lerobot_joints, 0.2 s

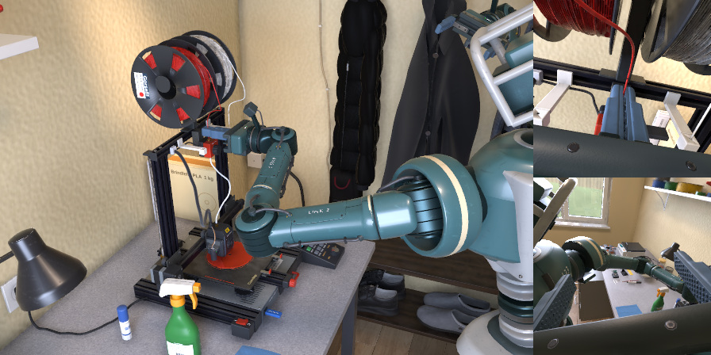R joints 79 25 -25 93 -38 81 -49, 342 -58 1449, -47 88 -7, 81 46 37, 110. L joints 61 57 -55 99 -12 -81 -103, 613 472 1227, 71 70 1, 70 -71 -1, 1. Torso joints 469. Camera -634 774 1733, 84 -31 -45, -36 -93 -3
{"right_j1.pos": 78.8, "right_j2.pos": 25.3, "right_j3.pos": -24.8, "right_j4.pos": 93.3, "right_j5.pos": -38.5, "right_j6.pos": 81.1, "right_j7.pos": -49.0, "right_grip.pos": 100, "left_j1.pos": 61.3, "left_j2.pos": 57.2, "left_j3.pos": -54.9, "left_j4.pos": 99.0, "left_j5.pos": -11.9, "left_j6.pos": -80.5, "left_j7.pos": -102.9, "left_grip.pos": 1, "t1.pos": 468.6}

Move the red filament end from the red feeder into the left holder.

{"right_j1.pos": 78.8, "right_j2.pos": 25.4, "right_j3.pos": -24.7, "right_j4.pos": 93.4, "right_j5.pos": -38.4, "right_j6.pos": 81.1, "right_j7.pos": -49.0, "right_grip.pos": 100, "left_j1.pos": 62.1, "left_j2.pos": 57.2, "left_j3.pos": -54.7, "left_j4.pos": 99.2, "left_j5.pos": -11.3, "left_j6.pos": -80.8, "left_j7.pos": -104.2, "left_grip.pos": 0, "t1.pos": 468.6}
